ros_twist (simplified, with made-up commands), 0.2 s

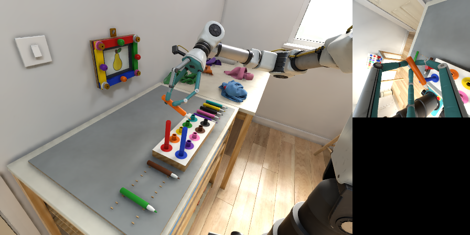R 485 -62 247, 5 80 -59, -17 -58 -80, 20, tips 0 -16 199, 16 9 200, -13 7 199. Base. Camera 234 390 529, 37 -75 -56, -86 -50 9

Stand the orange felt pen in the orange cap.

twist: {linear: {x: -0.002, y: -0.059, z: -0.012}, angular: {x: 0.51, y: -0.47, z: 0.18}}
gripper: {position: 0.006}
thumb: {thumb_x: 0.000, thumb_y: 0.000, thumb_z: 0.000}
index: {index_x: 0.000, index_y: 0.000, index_z: 0.000}
middle: {middle_x: 0.000, middle_y: 0.000, middle_z: 0.000}
cmd_vel: {linear: {x: 0.000, y: 0.000}, angular: {z: 0.00}}
